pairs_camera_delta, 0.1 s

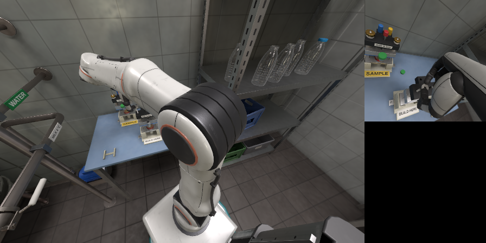R -250 -78 671, 1 71 70, 33 -66 67, 5, tips 24 47 154, 25 83 157, 9 63 91, -14 60 82, -31 59 74. Base. Camera 1461, 0 -71 -70

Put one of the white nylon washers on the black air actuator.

position x=-3 y=+6 z=+6 rotation rx=+0.1 ry=-1.0 rz=-0.1 grip=-5 thumb thumb_x=+1 thumb_y=+4 thumb_z=-2 index index_x=+1 index_y=-4 index_z=-1 middle middle_x=+0 middle_y=-1 middle_z=+1 ring ring_x=+0 ring_y=+0 ring_z=+0 little little_x=+1 little_y=+0 little_z=+0 | base forward=+0 left=+0 turn_left=+0.0
